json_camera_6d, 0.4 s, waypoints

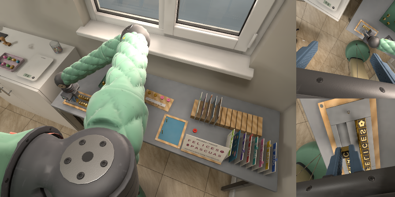R -467 2 1147, -5 49 87, 37 -80 47, 15. L -700 -378 694, 4 52 85, 100 4 -7, 110. Base. Camera 1783, -4 -52 -85
{"right": {"position": [-0.467, 0.002, 1.147], "rotation": [-0.928, -0.345, 0.143, 0.370, -0.802, 0.469], "gripper": 0.015}, "left": {"position": [-0.700, -0.378, 0.694], "rotation": [0.069, -0.853, 0.517, 0.997, 0.037, -0.072], "gripper": 0.110}, "base": [0.000, 0.000, 0.000]}

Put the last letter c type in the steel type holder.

{"right": {"position": [-0.467, 0.006, 1.154], "rotation": [-0.924, -0.353, 0.149, 0.380, -0.799, 0.466], "gripper": 0.000}, "left": {"position": [-0.701, -0.378, 0.695], "rotation": [0.069, -0.854, 0.516, 0.997, 0.037, -0.072], "gripper": 0.110}, "base": [0.000, 0.000, 0.000]}
